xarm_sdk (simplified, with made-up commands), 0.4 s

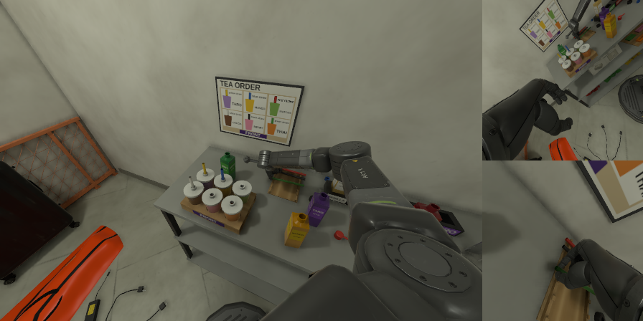R 507 -491 33, -15 -11 -98, 59 -81 0, 0, tips 15 36 124, 16 56 126, 6 44 71, -10 40 63, -21 40 57. L 350 313 379, 0 0 -100, -50 87 0, 37, tips 15 -20 124, 24 -73 125, 7 -73 125, -10 -40 66, -22 -39 60. Base. Head -30 40. Camera 68 -43 663, 66 -38 -65, -50 -87 0
right.set_servo_cartesian([507.4, -490.7, 32.5, 179.8, 10.5, 36.2])
right.set_gripper_position(0)
right.move_thumb(15.1, 35.9, 124.3)
right.move_index(16.3, 56.3, 125.6)
right.move_middle(6.1, 44.1, 71.0)
right.move_ring(-10.1, 40.5, 63.2)
right.move_little(-21.1, 39.6, 56.8)
left.set_servo_cartesian([350.3, 313.0, 378.9, -179.8, 0.1, -149.9])
left.set_gripper_position(331)
left.move_thumb(14.6, -20.3, 124.1)
left.move_index(23.5, -72.7, 125.4)
left.move_middle(6.7, -72.7, 125.3)
left.move_ring(-9.7, -40.1, 65.9)
left.move_little(-21.6, -38.6, 59.8)
base.move(0.0, 0.0, 0.0)
head.move(-30.0, 40.0)

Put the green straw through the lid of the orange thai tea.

right.set_servo_cartesian([501.3, -472.8, 95.3, 184.9, 6.6, 42.3])
right.set_gripper_position(2)
right.move_thumb(16.1, 44.4, 122.1)
right.move_index(17.3, 47.7, 123.1)
right.move_middle(6.1, 44.0, 66.6)
right.move_ring(-10.1, 40.4, 59.5)
right.move_little(-21.0, 39.6, 54.0)
left.set_servo_cartesian([350.4, 313.1, 378.9, -179.7, 0.1, -149.9])
left.set_gripper_position(330)
left.move_thumb(14.5, -20.5, 124.0)
left.move_index(23.5, -72.6, 125.4)
left.move_ring(-9.8, -40.1, 65.5)
left.move_little(-21.4, -38.6, 59.9)
